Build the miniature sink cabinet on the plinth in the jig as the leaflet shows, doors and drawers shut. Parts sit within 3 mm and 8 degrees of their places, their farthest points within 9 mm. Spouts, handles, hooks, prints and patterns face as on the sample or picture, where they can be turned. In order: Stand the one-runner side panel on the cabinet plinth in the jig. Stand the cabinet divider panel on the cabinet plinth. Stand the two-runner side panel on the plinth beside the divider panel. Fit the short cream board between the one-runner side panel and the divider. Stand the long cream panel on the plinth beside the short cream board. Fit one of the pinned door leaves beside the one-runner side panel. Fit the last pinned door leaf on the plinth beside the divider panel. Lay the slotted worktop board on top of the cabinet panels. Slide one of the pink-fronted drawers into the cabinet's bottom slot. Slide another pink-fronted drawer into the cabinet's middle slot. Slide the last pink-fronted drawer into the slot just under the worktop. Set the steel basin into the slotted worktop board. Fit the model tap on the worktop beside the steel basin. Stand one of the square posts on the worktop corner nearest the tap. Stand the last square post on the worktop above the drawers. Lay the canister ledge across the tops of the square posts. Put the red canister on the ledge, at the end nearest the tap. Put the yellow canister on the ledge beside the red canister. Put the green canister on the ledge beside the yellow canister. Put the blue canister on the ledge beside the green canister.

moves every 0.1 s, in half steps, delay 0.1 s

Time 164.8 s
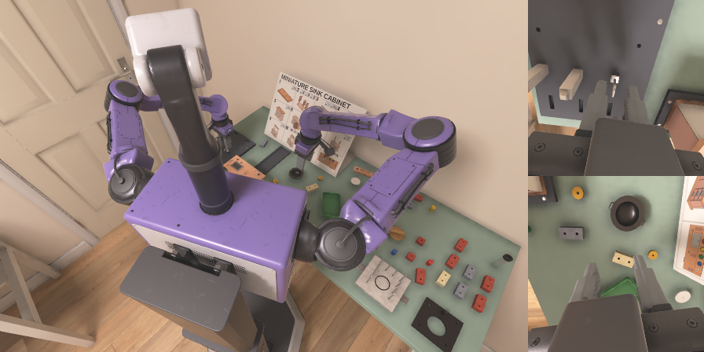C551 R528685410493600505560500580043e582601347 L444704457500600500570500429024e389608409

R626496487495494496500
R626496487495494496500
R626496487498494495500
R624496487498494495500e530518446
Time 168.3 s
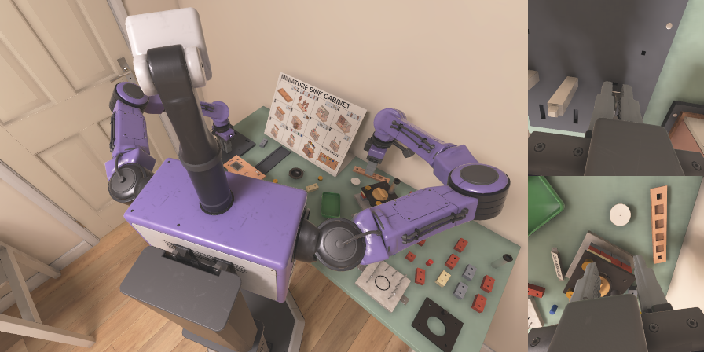C551 R586687403500600500552500585043e598610323 L444710457500600501572501431011e390609410

L525406454
L538418434
L549436419e498452479
L554456406e506460485
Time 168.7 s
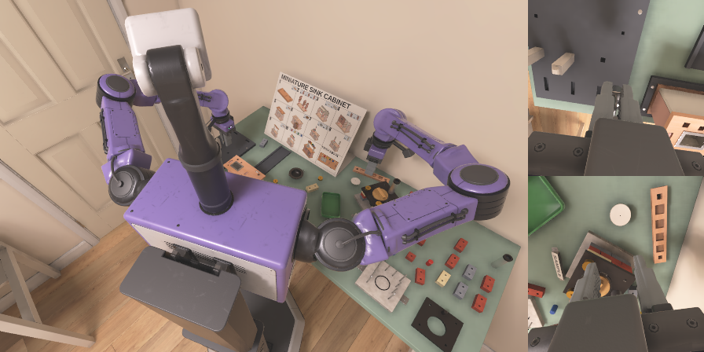C551 R586687403500600500552500585043e598610323 L448693450500600501572501431011e387600406

L556470402498498499500e514464489
L555478404e522466490
L551484413e527470494
L541500433
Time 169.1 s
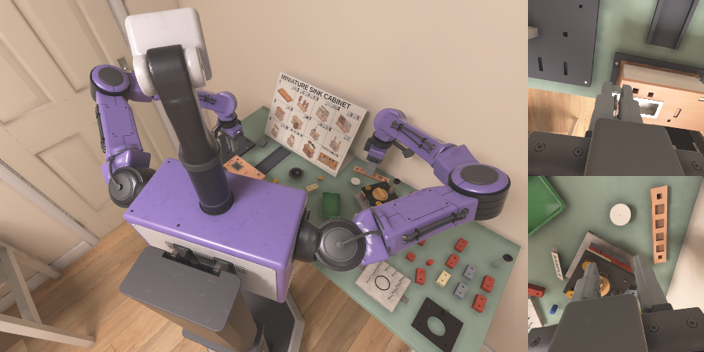C551 R586687403500600500552500585043e598610323 L458686432500600501573501432011e389592403

L527514453
L514528473
L506530487
L502520496
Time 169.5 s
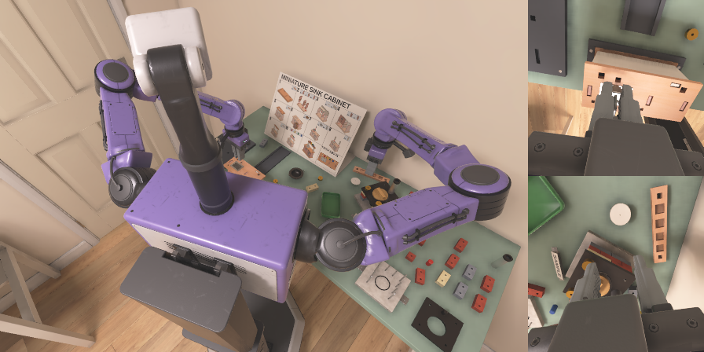C551 R587687403500600500552500585043e598610323 L464688422500600501573500432011e394590404

hold
L500502500
hold
hold
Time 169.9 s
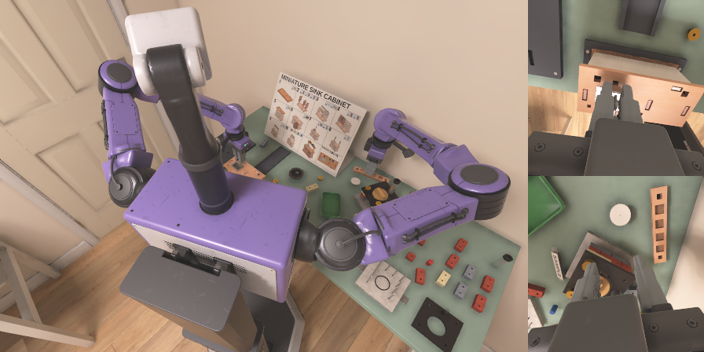C551 R586687403500600500552500585043e598610323 L464690422500600500573500432011e395591404

hold
L501502503
L500506504
L501508503
L501510503
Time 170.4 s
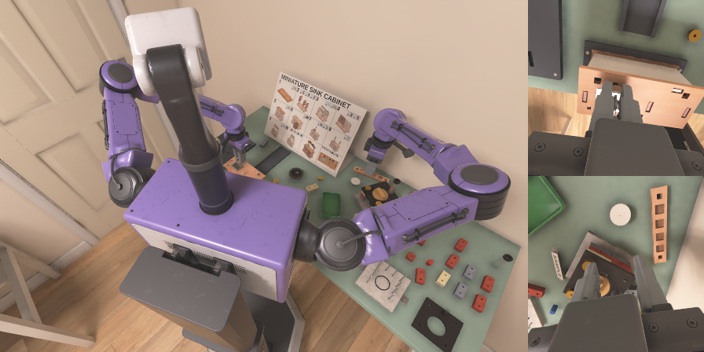C551 R586687403500600500552500585043e598610323 L464691422500600500573500432011e395591405

L500510500
L500512500
L500512500
L500514500
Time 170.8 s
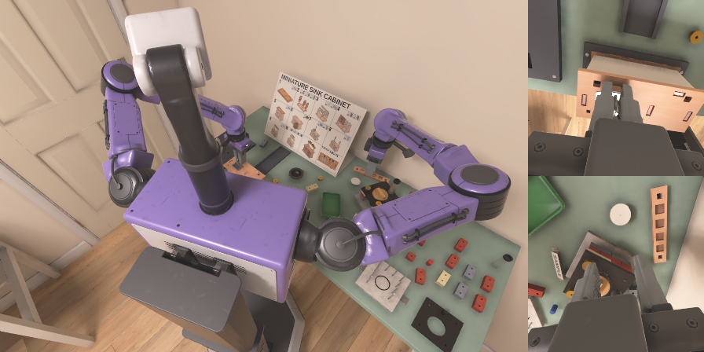C551 R586687403500600500552500585043e598610323 L464693422500600501573500432011e396592405

hold
hold
L500504500
L498502499500500500510
L498500499500500500509
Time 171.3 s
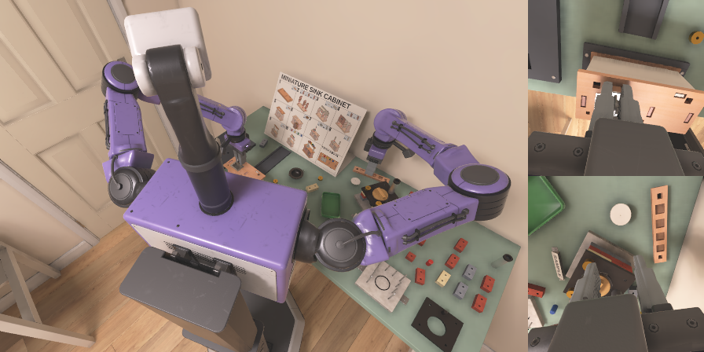C551 R586687403500600500552500585043e598610323 L464693422500600500573500432016e396592405

L500496500
L501484498e491500496
L500470500
L500450500
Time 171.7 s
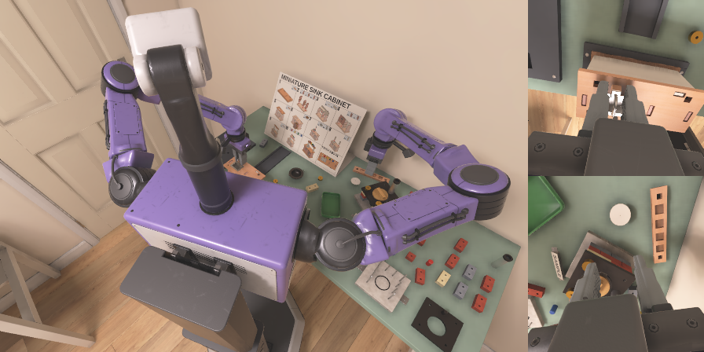C551 R586687403500600500552500585043e598610323 L464692422500600500573500432020e396592405

L498438504
L490444513
L479462528
L461488553e468516499
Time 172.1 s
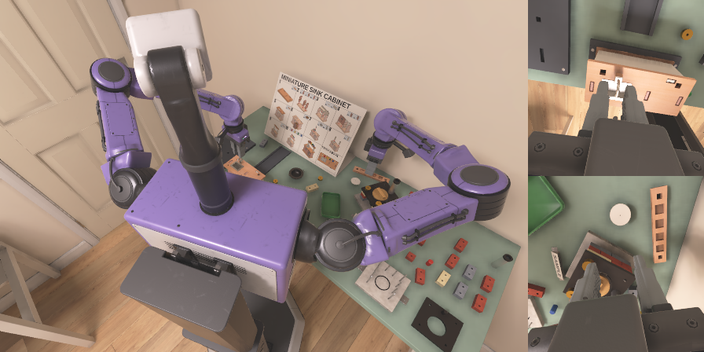C551 R587687403500600500552500585043e598610323 L463682424500600501573500432020e392588402

L446510574e465530504
L434522591e466536507
L429526598500498500506e471538507
L429526598e476538509
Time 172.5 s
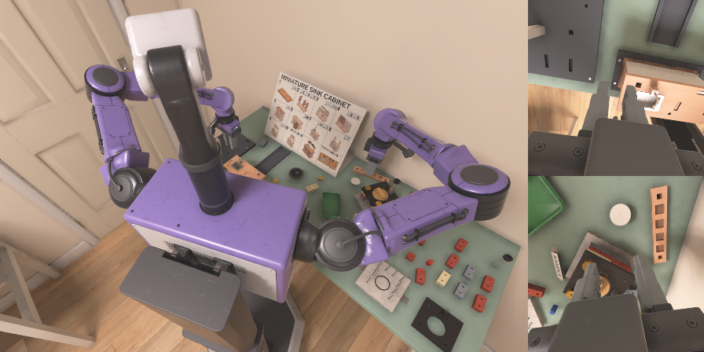C551 R586687403500600500552500585043e598610323 L453683438500600500573500432020e386592402

L427526597e484538511
L429526598499498502500e491536511
L430526594e498538514
L445532576502498501500
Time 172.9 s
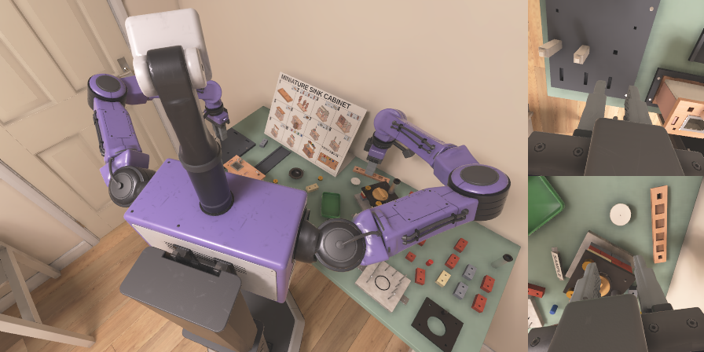C551 R586687403500600500552500585043e598610323 L440688456500600499574499433026e383599404

L460538557
L477540532
L492536514
L499524502
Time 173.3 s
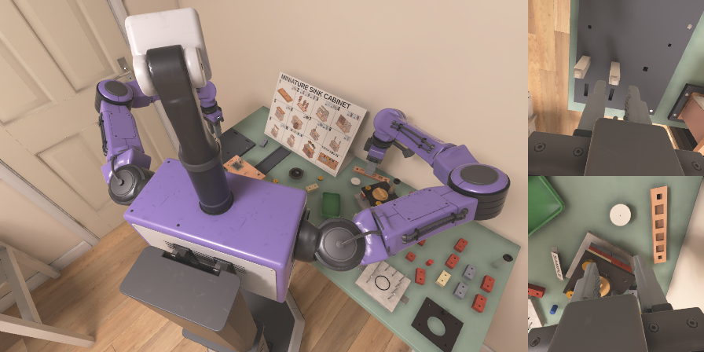C551 R586687403500600500552500585043e598610323 L433695466500600500574500433026e384605406

hold
L500502500
hold
hold
L500508500
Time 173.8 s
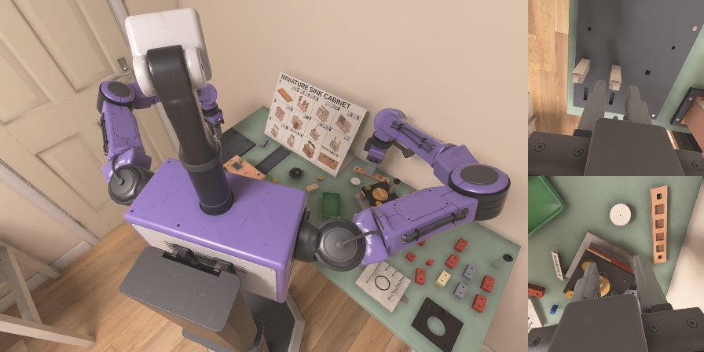C551 R586687403500600500552500585043e598610323 L433697466500600500574500433026e384606407

L497516501500502500500
L497530501
L499538502
L500538500
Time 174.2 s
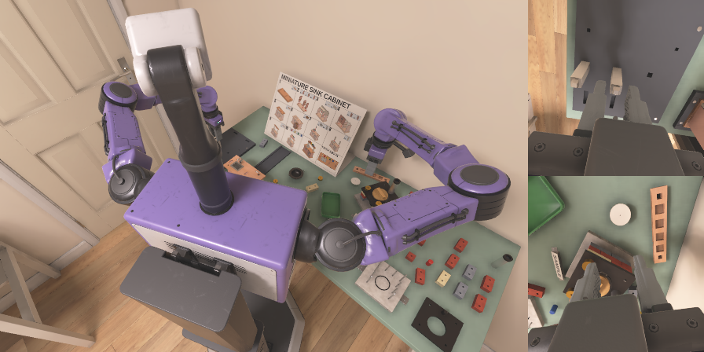C551 R586687403500600500552500585043e598610323 L433701466500600500574500432026e385608408

L501528498
L501514498500500500500
hold
hold
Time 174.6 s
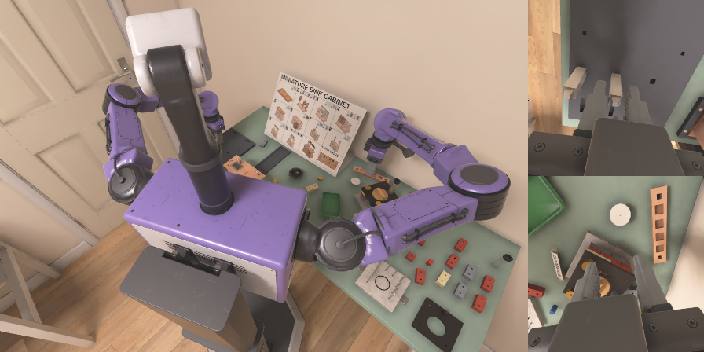C551 R586687403500600500552500585043e598610323 L433706466500600500574500432026e386610409

L500500500500500500474
hold
hold
hold
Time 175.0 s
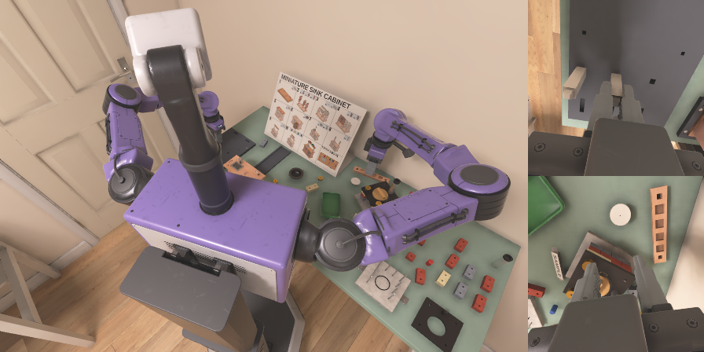C551 R586687403500600500552500585043e598610323 L433706466500600500574500432013e386610409

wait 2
L500486500
L501470498e490490493
L507450490e485480489
L518440475e485470485
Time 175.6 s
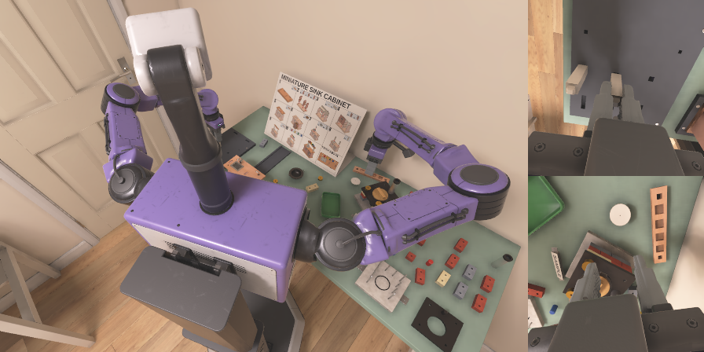C551 R586687403500600500552500585043e598610323 L433702466500600500574500432013e386609408

L535436450e488458482
L551440428e491456481
L562442414
L566444409
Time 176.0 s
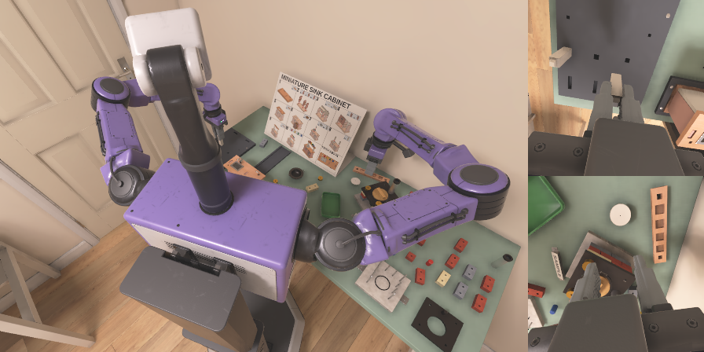C551 R586687403500600500552500585043e598610323 L440691456500600501574500432013e383602405

L568444405
L568444405497502501500e514456484
L564448410
L557458420
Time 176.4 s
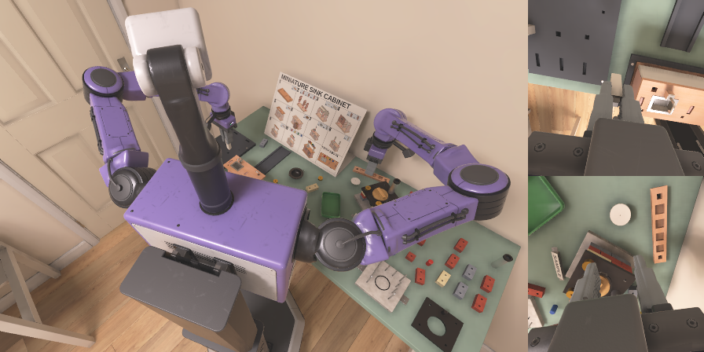C551 R586687403500600500552500585043e598610323 L452680439500600501573501432013e385593402

L545482437
L533508455
L518528475
L507534488
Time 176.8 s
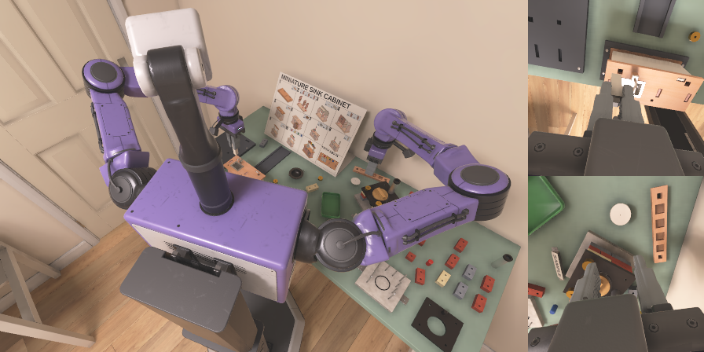C551 R587687403500600500552500585043e598610323 L460678428499600500573501432013e389588400

L502524496
hold
hold
hold
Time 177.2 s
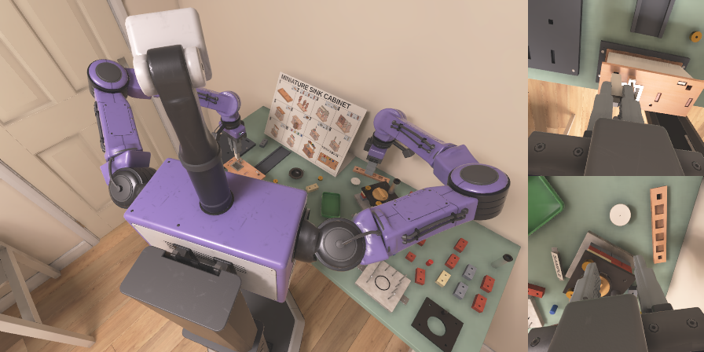C551 R586687403500600500552500585043e598610323 L460682427500600500573500432013e390589402

L500502500
L500506500501500498500
L500510500
L498510499
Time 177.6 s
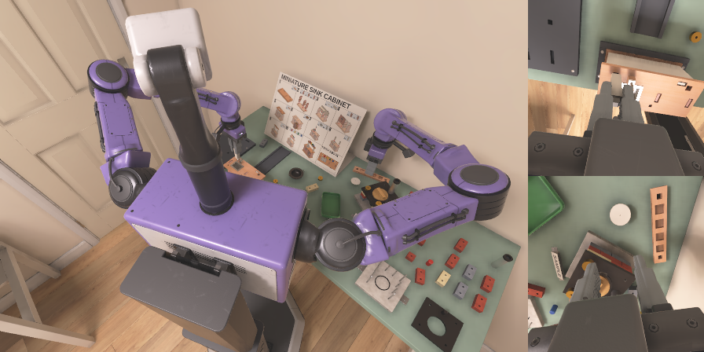C551 R586687403500600500552500585043e598610323 L461682427500600500573500432013e390589402

L498510499
L500512500
L500514500
L500516500e499512506
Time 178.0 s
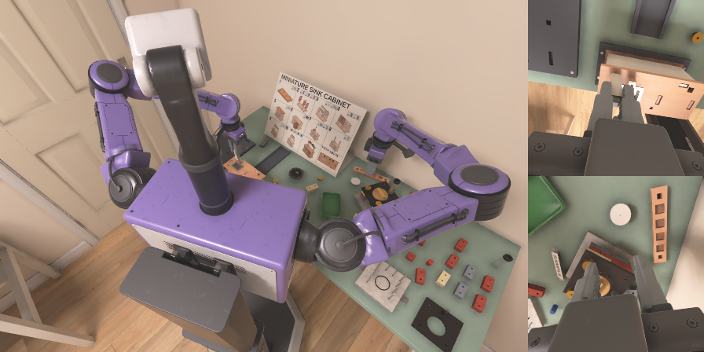C551 R586687403500600500552500585043e598610323 L460684427500600500573500432013e390590402

L500514500
hold
hold
L500506500
L500502500498500499510
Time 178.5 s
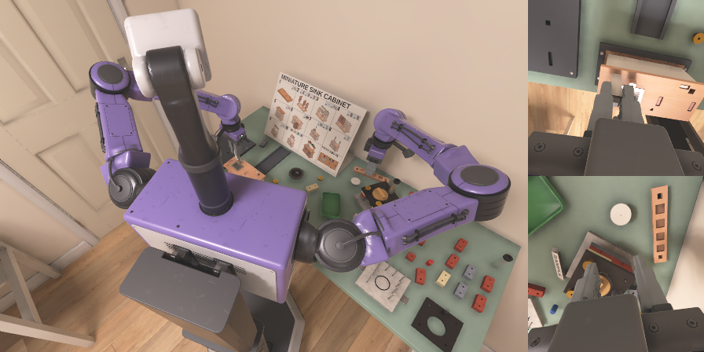C551 R586687403500600500552500585043e598610323 L460685427500600500573500432013e390591403

L500500500498500499509
hold
hold
L500496500
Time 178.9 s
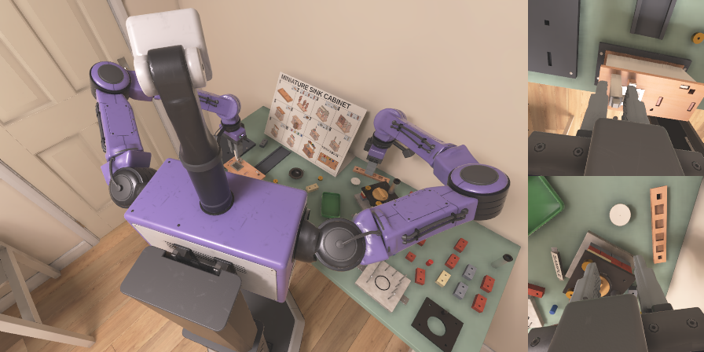C551 R586687403500600500552500585043e598610323 L461685427500600499573499432022e390591403

L500488500
L500474500
L497456501
L497442503
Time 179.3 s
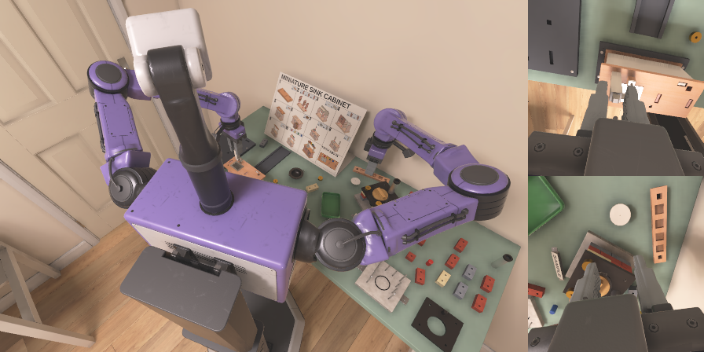C551 R586687403500600500552500585043e598610323 L460682427501600500573499432022e390590402

L488450512
L479468528e482500492
L461496549e476518500
L448516569e473530506
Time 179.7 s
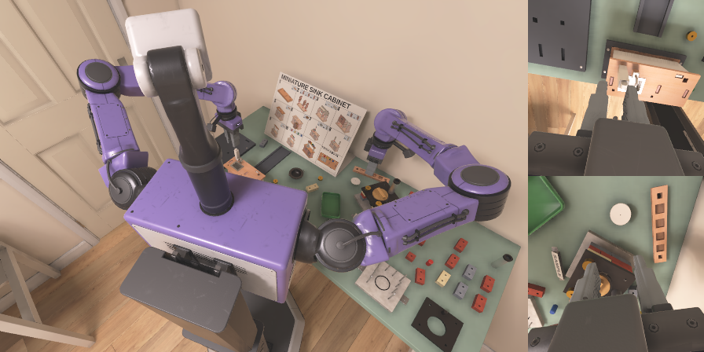C551 R587687403500600500552500585043e598610323 L458674430501600500573499432022e387587399

L435528583e474536508
L430532589e478536510
L428532589502498501500e482538512
L429532591502498501504e487538514
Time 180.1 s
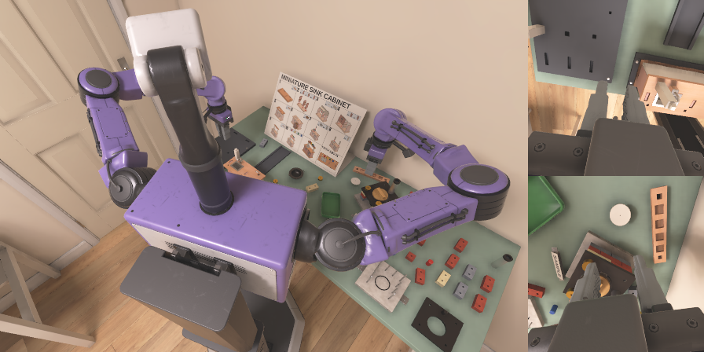C551 R586687403500600500552500585043e598610323 L446679446501600499573499432022e382593400

L429532591e494538515
L429532591e500536515
L431534588e505538518
L438536582
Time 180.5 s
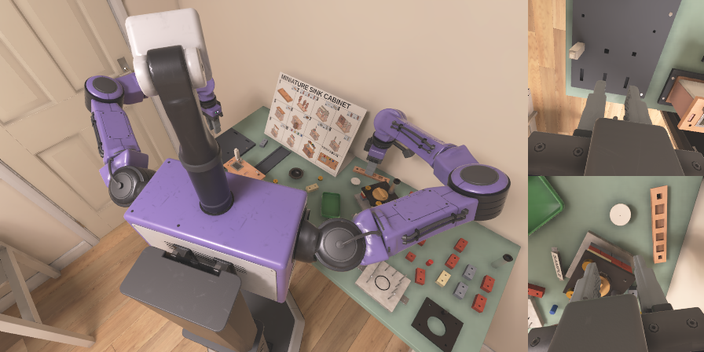C551 R586687403500600500552500585043e598610323 L433685462501600499574499432026e381600403

L450544563
L467552546
L482550525
L495540511
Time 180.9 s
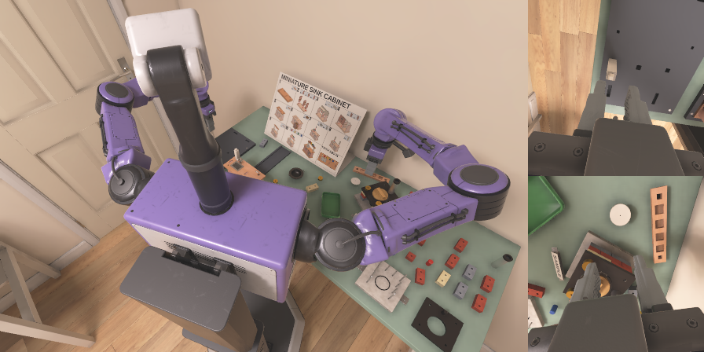C551 R586687403500600500552500585043e598610323 L424693474500600499574499432026e383607407

L501522503
hold
hold
hold
L498508499500498500500
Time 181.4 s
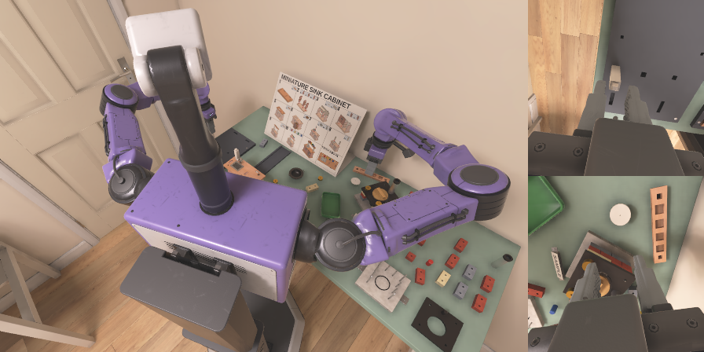C551 R586687403500600500552500585043e598610323 L424697474500600500574500432026e385609408

L496518498
L496532498
L498540499
L500538500
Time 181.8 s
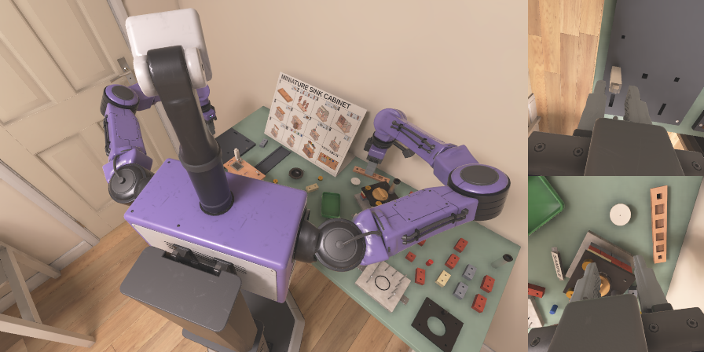C551 R586687403500600500552500585043e598610323 L424700474500600500574500433026e385611408

L500528500502500501500
L500514500e496512500
Le496508500
hold
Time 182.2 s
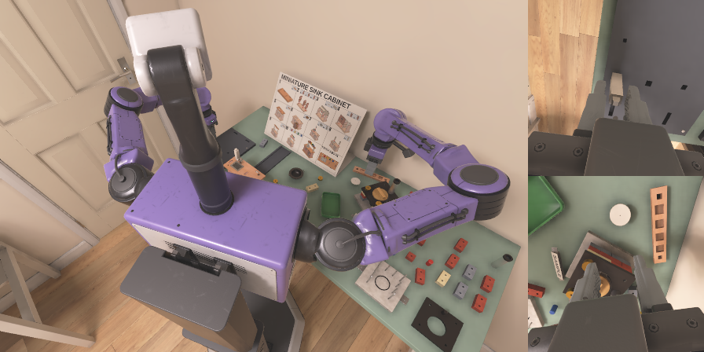C551 R586687403500600500552500585043e598610323 L424706474500600500574500433026e386613409

L500500500500500500474
hold
hold
hold
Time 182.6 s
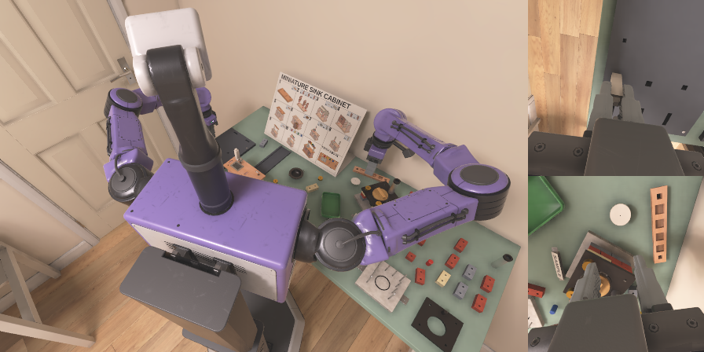C551 R586687403500600500552500585043e598610323 L424706474500600500574500433013e386614409

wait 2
L500486500
L500468500
L500436500
L502412496
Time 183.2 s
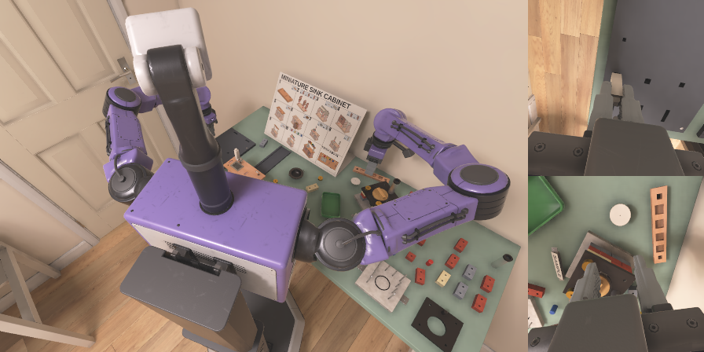C551 R586687403500600500552500585043e598610323 L424702474500600500574500433013e385612409

L509390489
L519384478e482452477
L536392459
L549406443
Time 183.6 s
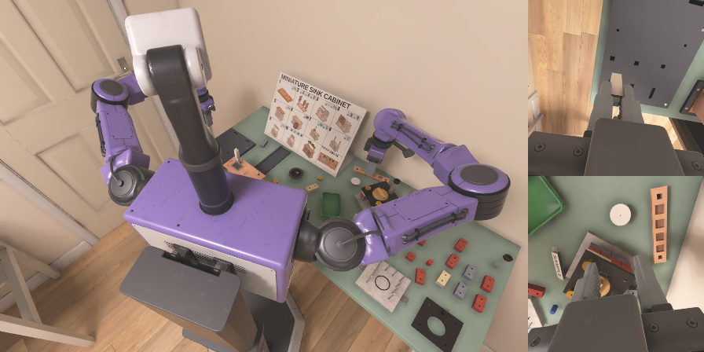C551 R586687403500600500552500585043e598610323 L426683472500600501574501433013e382604405

L563428425
L575448415
L580466406e505464483
L583474405498502499500e510468487
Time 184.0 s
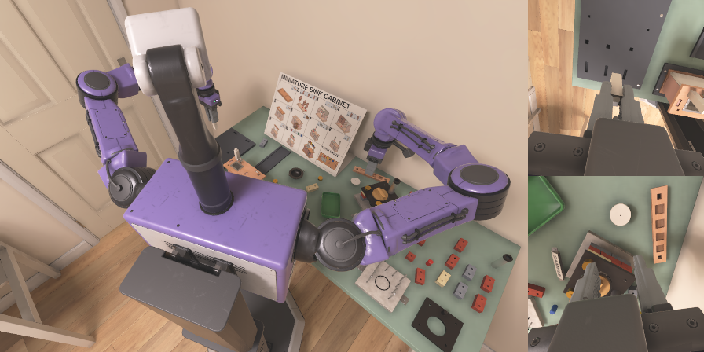C551 R586687403500600500552500585043e598610323 L438670458500600501574501433013e380595400

L584478404e517468490
L584478404e527464492
L584480404e534462491
L584480404e541462492
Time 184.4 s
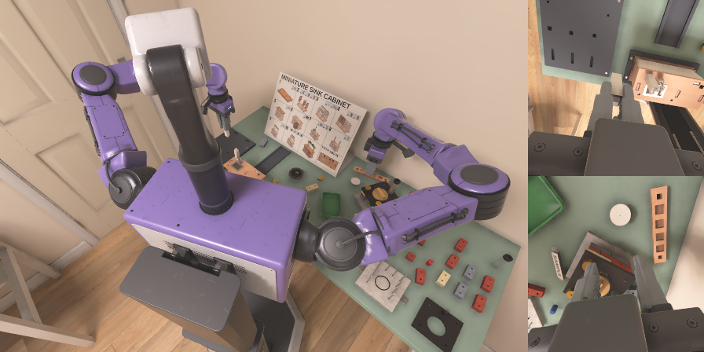C551 R586687403500600500552500585043e598610323 L453665441500600501573501432013e383588398

L584480404e547462492
L584480404e552462492
L584492404e559466495
L580506408e564474498
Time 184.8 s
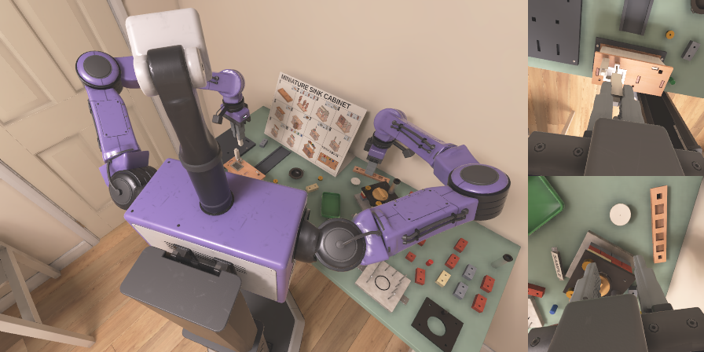C551 R586687403500600500552500585043e598610323 L468662423500600501573501432013e392581396

L570532419e566486505
L558558434498502499500e564500513
L539582456e558516523
L525592474e549526528
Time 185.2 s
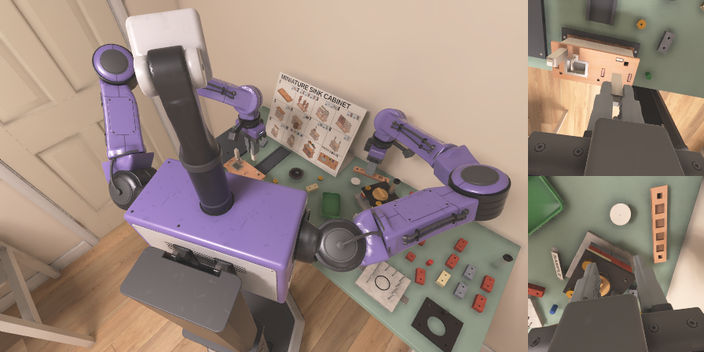C551 R587687403500600500552500585043e598610323 L480668409499600500573501432013e404577397

L512580488e535526524
L504556495e521520516
L501530498e509512508
hold
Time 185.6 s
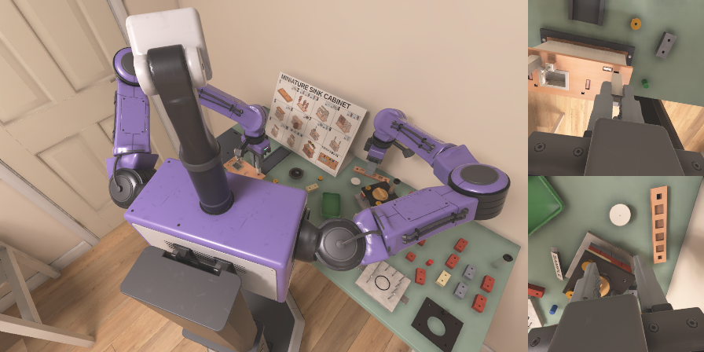C551 R586687403500600500552500585043e598610323 L482681407500600500573500432013e411582401

hold
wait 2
L498502499
L498506499501500498500
L499510497
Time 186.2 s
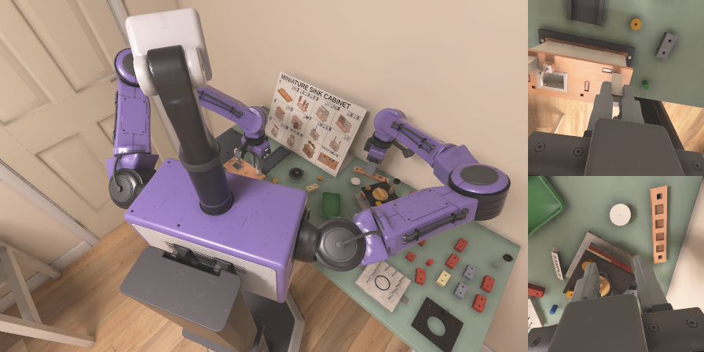C551 R586687403500600500552500585043e598610323 L482682406500600500573500432013e412582401

L498512499
L498512499
L500512500
L500510500
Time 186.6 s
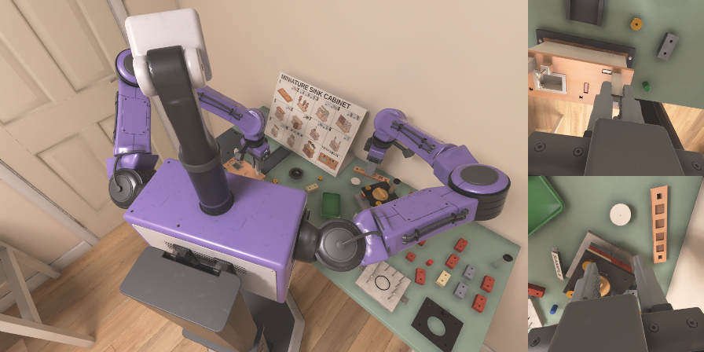C551 R586687403500600500552500585043e598610323 L482684406501600500573500432013e412583402

L500510500
L500512500
hold
hold
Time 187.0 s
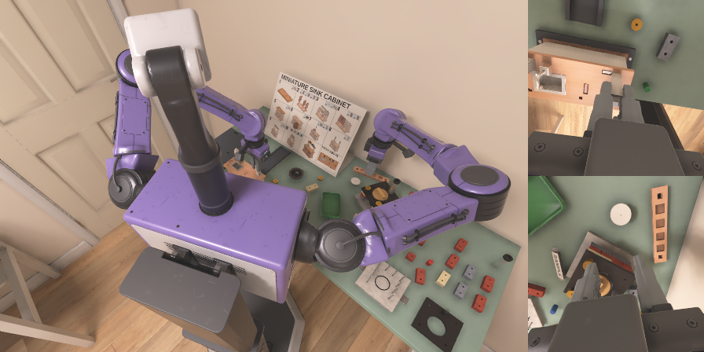C551 R586687403500600500552500585043e598610323 L482685406501600501573500432013e412583402

R504508511500500500495 L500506500
R507518523 L500502500500500500510
R515536541 L500502500500500500509
R518552558 L500500500
R523566571 L500486500
